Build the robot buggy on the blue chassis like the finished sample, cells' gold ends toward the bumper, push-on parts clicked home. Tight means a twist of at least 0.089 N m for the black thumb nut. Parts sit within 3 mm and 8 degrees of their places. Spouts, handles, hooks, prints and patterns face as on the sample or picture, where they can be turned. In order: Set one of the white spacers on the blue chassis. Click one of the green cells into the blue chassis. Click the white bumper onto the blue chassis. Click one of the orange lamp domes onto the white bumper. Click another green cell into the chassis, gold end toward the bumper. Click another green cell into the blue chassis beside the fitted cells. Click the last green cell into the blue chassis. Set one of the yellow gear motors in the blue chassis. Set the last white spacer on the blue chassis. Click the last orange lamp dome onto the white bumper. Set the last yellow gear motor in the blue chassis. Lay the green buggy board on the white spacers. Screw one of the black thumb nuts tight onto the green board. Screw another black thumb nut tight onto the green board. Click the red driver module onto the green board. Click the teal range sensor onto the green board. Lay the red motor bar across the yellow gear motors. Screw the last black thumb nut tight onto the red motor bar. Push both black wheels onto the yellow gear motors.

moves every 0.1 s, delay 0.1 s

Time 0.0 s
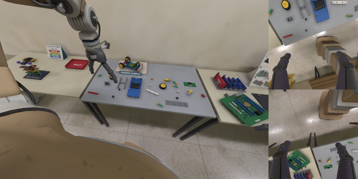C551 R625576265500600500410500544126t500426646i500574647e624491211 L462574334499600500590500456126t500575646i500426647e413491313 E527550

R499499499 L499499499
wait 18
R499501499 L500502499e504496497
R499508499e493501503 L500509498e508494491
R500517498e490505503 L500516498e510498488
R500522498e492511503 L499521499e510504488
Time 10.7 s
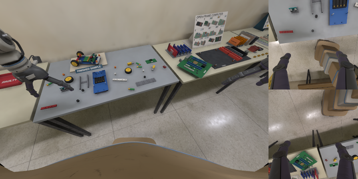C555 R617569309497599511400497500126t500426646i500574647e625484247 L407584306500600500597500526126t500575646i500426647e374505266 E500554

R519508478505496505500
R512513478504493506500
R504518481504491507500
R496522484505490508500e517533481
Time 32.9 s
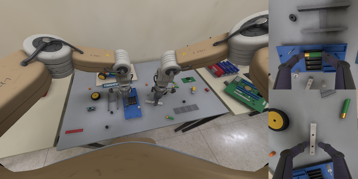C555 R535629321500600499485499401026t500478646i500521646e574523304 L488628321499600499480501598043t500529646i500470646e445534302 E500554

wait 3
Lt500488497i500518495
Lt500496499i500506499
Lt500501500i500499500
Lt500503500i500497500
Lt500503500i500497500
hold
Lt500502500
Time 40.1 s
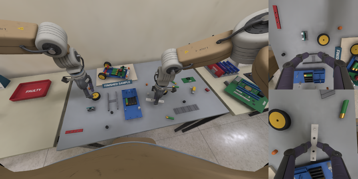C555 R535625321500600500485500401010t500488645i500515646e575522304 L437606320501600500480500598024t500521646i500480647e399515292 E500554

R501487499 L489495500
hold
R501498499
hold
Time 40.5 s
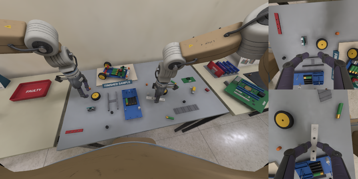C555 R535621321500600500485500401010t500488645i500515646e576518303 L433605320500600501480499598024t500521646i500480647e395514290 E500554

L501499498500500500500
hold
R501499499
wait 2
B499503500
B497512499
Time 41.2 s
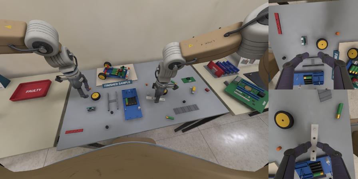C555 R535621321500600500485500401010t500488645i500515646e576518303 L433605320500600501480499598024t500521646i500480647e394514289 E500554

B495523499
R497498498500500499500 B494528499
B495523499
hold
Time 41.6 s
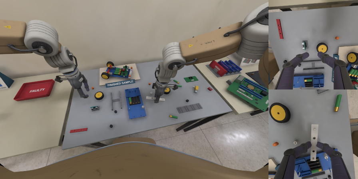C555 R535621321500600500485500401010t500488645i500515646e576518303 L433605320500600501480499598024t500521646i500480647e394514289 E500554

hold
hold
hold
L496499498
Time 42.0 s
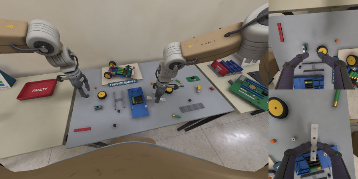C555 R536621321500600500485500401010t500488645i500515646e576518303 L434605320500600501481499598024t500521646i500480647e395514290 E500554

hold
hold
hold
hold
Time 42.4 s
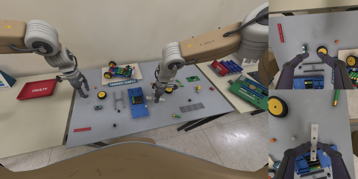C555 R536621321500600500485500401010t500488645i500515646e576518303 L433605320500600501480499598024t500521646i500480647e395514290 E500554

hold
R497493496
R492487491500499500500
R483489482500494500500t500528483i500456469
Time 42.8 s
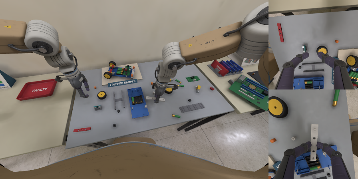C555 R535620320500600500485500401010t500488645i500515646e576517303 L433605320500600501480499598024t500521646i500480647e394514290 E500554

R473494472499488500500
R467498467498485500500
R466501466498484500500
R472505471499486500500
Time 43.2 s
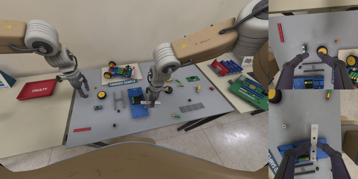C555 R522617308501600498503498400010t500488645i500515646e564516302 L433605320500600501480499598024t500521646i500480647e395514290 E500554

R479508477499489501500
R485511483499493501500
R489513488499495501500
R493515492
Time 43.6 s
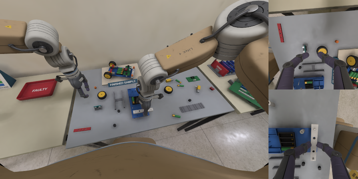C555 R514621300501600497517497401010t500488645i500515646e558519302 L433605320500600501480499598024t500521646i500480647e395514290 E500554

R497514496
R500508498
hold
hold
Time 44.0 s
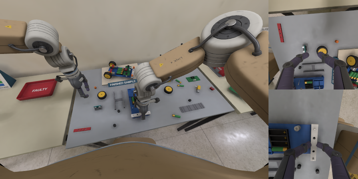C555 R512627298500600496519496402010t500488645i500515646e555524302 L433605320500600501480499598024t500521646i500480647e395514290 E500554

hold
R502499500
R502500501
R501501500
R501502499
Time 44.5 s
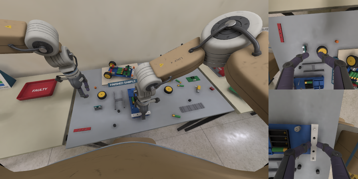C555 R512627298500600497519497402010t500488645i500515646e555524302 L433605320500600501480499598024t500521646i500480647e395514290 E500554

R501503499
R501504499
R501504499
R501503499
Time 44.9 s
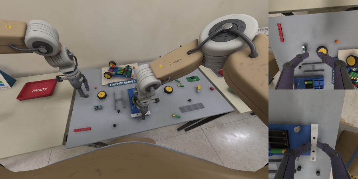C555 R512629298500600497519497402010t500488645i500515646e555525302 L433605320500600501480499598024t500521646i500480647e395514290 E500554

R501502499
hold
R501499499
hold
hold
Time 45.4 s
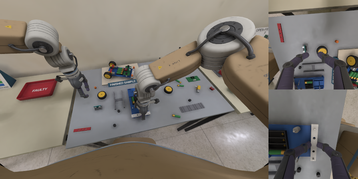C555 R512630299500600497519497402010t500488645i500515646e555526302 L433605320500600501480499598024t500521646i500480647e395514290 E500554

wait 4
R500500499
R500502499
R500504498
R501505498
R501507498
R501509498499500500500t500527485
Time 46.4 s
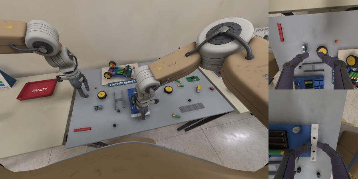C555 R512630299500600497519497402010t500489644i500515646e554526302 L433605321500600501480499598024t500521646i500480647e395514290 E500554

R500510498t500529483i500456471
R500512497
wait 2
R501506497
R501501496t500521489i500464480
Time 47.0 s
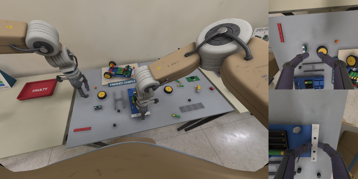C555 R512631299500600497519497402010t500490643i500517646e554527303 L433605321500600501480499598024t500521646i500480647e395514290 E500554

R501500497t500508497i500487496
Rt500500499i500501500
Rt500498499i500503500
Rt500498499i500503500
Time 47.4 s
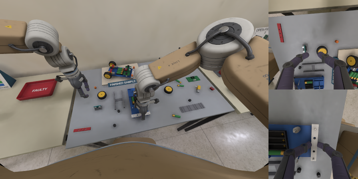C555 R512630299500600496519496402014t500488644i500518646e554526302 L433605320500600501480499598024t500521646i500480647e395514290 E500554

hold
Rt500499500
R500499498
hold
R501498498t500499501
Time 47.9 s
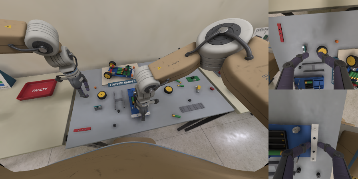C555 R512630298500600496519496402017t500486643i500520646e554527302 L433605320500600501480499598024t500521646i500480647e395514290 E500554

R501496499
R501492499
R501487499t500493501i500506500
R501482499t500480501i500517500
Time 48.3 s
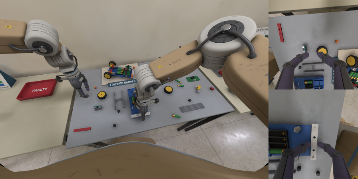C555 R512628298500600496519496402018t500485644i500520646e555526302 L433605320500600501480499598024t500521646i500480647e395514290 E500554

R501478499t500480501
R501480499t500485501i500512500
R501484499
R501490499
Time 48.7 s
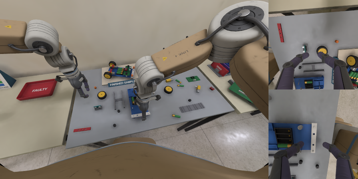C555 R512620298500600496519496402055t500464646i500536646e556520302 L433605320500600501480499598024t500521646i500480647e395514290 E500554

R501496499
Rt500499500
hold
B500500499
B498500489
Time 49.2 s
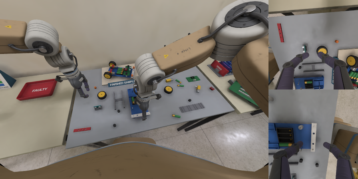C555 R512619298500600496519496402058t500462646i500537646e557518302 L433605320500600501480499598024t500521646i500480647e395514290 E500554

B496499472
B494499455
B493499448
B493499448
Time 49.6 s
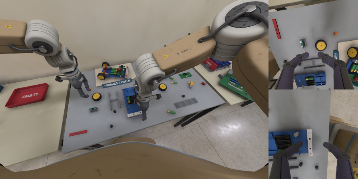C555 R512619298500600496519496402058t500462646i500537646e555518303 L433605320500600501480499598024t500521646i500480647e394514288 E500554

B495499460
B497499478
hold
hold
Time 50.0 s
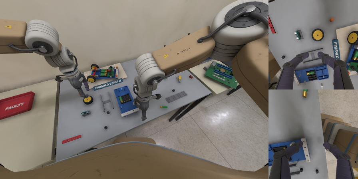C555 R512619298500600496519496402058t500462646i500537646e556518302 L433605320500600501480499598024t500521646i500480647e395514290 E500554

hold
hold
hold
R509497500 L495502502500498500500
R519495502 L487507507500495500500
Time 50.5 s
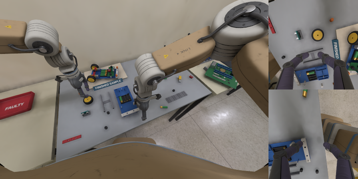C555 R512619298500600496519496402058t500462646i500537646e558518302 L433605321500600501480499598024t500521646i500480647e394514290 E500554

R530492505 L478513512500488500500
R540490507501500500500 L470518517500481500500
R545488507 L466520520500476500500
R547488507501500500500 L464521520501474500500
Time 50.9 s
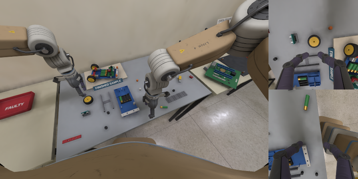C555 R526615301500600497519497402058t500462646i500537646e574514302 L421612327500600500459500591024t500521646i500480647e391521289 E500554

R547488507 L464521519501474501500
R549488507501500500500e543487488 L466521518501475501500
R548488508501500499500 L475518514501482500500
R547488508501500499500 L482515510501489500500
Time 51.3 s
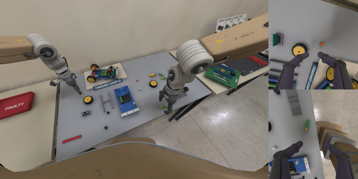C555 R544611305499600498519499402058t500462646i500537646e589510299 L407621334500600500431500572024t500521646i500480647e391526289 E500554

R546489507 L488514507501494501500
R542490506501500500500 L495512503
R531492505 L499506500
R521494503e516506492
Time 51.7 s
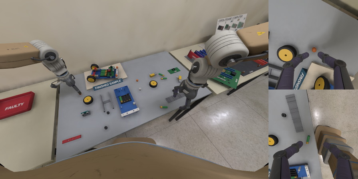C555 R565606309499600500519500402058t500462646i500537646e609507290 L401629338500600500423500564024t500521646i500480647e392532291 E500554

R510496501e509506497 L500499499
Re501503501
hold
hold
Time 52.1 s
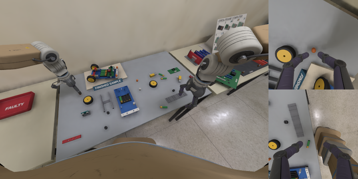C555 R569605310499600500519500402058t500462646i500537646e612508288 L401629338500600500423499564024t500521646i500480647e392532291 E500554

hold
hold
L501498498
L502498498
hold
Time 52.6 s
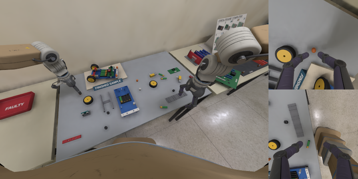C555 R569605310500600500519500402058t500462646i500537646e611508289 L401629338500600500423499564024t500521646i500480647e392532291 E500554

L501498499
hold
hold
R496504500500506500500 L498504499
R491509500500513500500 L496509499
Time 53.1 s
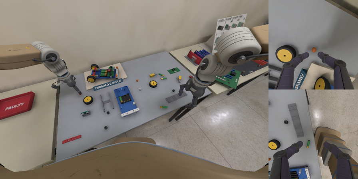C555 R569606310500600500518500402058t500462646i500537646e611509289 L401629338500600500423499564024t500521646i500480647e392533291 E500554

R489511501500522500500 L497512499
R489511501500531500500 L499511499500499500500t500495500i500505500
R489511501500536500500 L501506498
R489511501501537500500 L501501499500500500500t500495500i500505500
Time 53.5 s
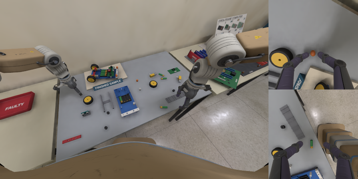C555 R565610311500600500486500401058t500462646i500537646e608513293 L400634338500600500423500564022t500520646i500481647e394536292 E500554

R488511501501537500500e489510509 Lt500495500i500505500
R488512501500538501500e488510508 L501499498t500495500i500505500
R489512501500538501500 Lt500498499i500504498
R489512501500538500500 L501497498t500493496i500513494
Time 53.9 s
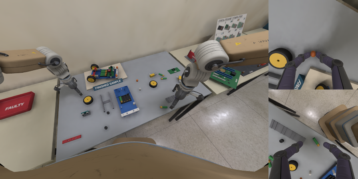C555 R559616312500600500430500429058t500462646i500537646e602519297 L400634338500600500423500564012t500514646i500485647e394536292 E500554

R489512501500538500500 L503489497t500487493i500521489
R489512501500538500500 L507481495t500484493i500523489
R490513501501535500500 L521478488500503500500e497485498
R492513500501529500500 L536480480500506500500e499483499
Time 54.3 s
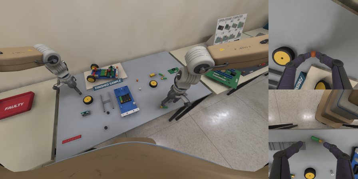C555 R554621312500600500404500472058t500462646i500537646e598524299 L402631338500600500423500564010t500514645i500487646e392533291 E500554

R494514500500519501500 L545485476500510500500
R495514500500509501500 L549491474499513500500
R498508499501503500500 L550494474499515499500
L550494474499516499500
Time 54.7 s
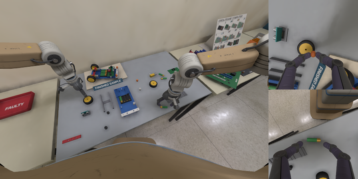C555 R551628313500600500400500502058t500462646i500537646e595530301 L420625329499600500433499574009t500513645i500487646e393528291 E500554

L549494474499516499500
L549494474500515500500
L550494474500515500500
L550494473499516499500e535496513
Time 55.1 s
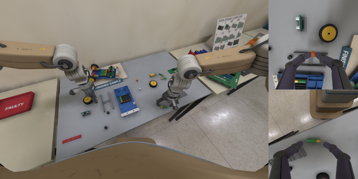C555 R551629313500600500400500502058t500462646i500537646e595530301 L442623318500600501453499588009t500513645i500487646e401527296 E500554

L549494474499515499500
L548494474499515500500
L549494474500515500500
L547495475500514499500
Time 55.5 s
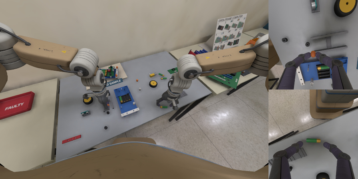C555 R551629313500600500400500502058t500462646i500537646e595530301 L464620307500600500475500597009t500513645i500487646e418526301 E500554

L541498478499510499500
L531502483499505500500
L520507488500502499500
L510511493
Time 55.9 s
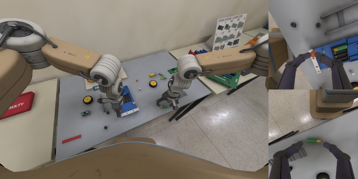C555 R551629313500600500400500502058t500462646i500537646e594530301 L482620299499600499490501600009t500513645i500487646e435527303 E500554

L503508497
hold
hold
hold
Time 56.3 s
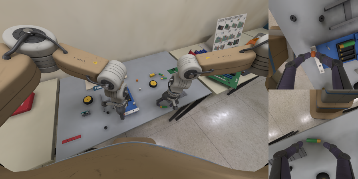C555 R551629313500600500400500502058t500462646i500537646e594530301 L485624297500600499490501600009t500513645i500487646e438530303 E500554

hold
hold
R498498499 L499499499
L498499499
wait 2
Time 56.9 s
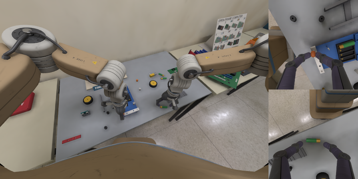C555 R550629313500600500400500502058t500462646i500537646e594530301 L484624297500600499490501600009t500513645i500487646e438530303 E500554

hold
L499499500500500501500
L498500501
L498501501500500501500
L498502500
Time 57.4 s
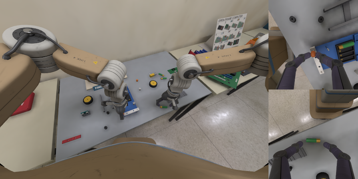C555 R550629313500600500400500502058t500462646i500537646e594530301 L484624298499600499490501600009t500513645i500487646e438530303 E500554

L499503499
L499503499
L499503499
L499503499
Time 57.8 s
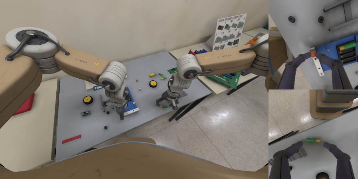C555 R550629313500600500400500502058t500462646i500537646e594530301 L484626298499600499490501600009t500513645i500487646e438531303 E500554

L500502499
hold
hold
L499500499t500482491i500526486
L499502499t500473484i500538475
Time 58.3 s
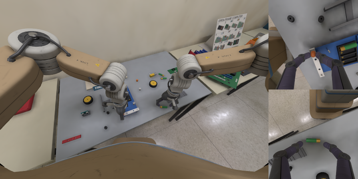C555 R550629313500600500400500502058t500462646i500537646e594530301 L484627298499600499490501600009t500513645i500487646e439532303 E500554

L499504499t500471482i500541472
L499505499
L499507498
L499508498t500473484
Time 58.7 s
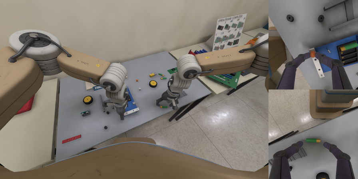C555 R550629313500600500400500502058t500462646i500537646e594530301 L484627298499600499490500600008t500511644i500487645e439532303 E500554

L498509498
L498510498
hold
hold
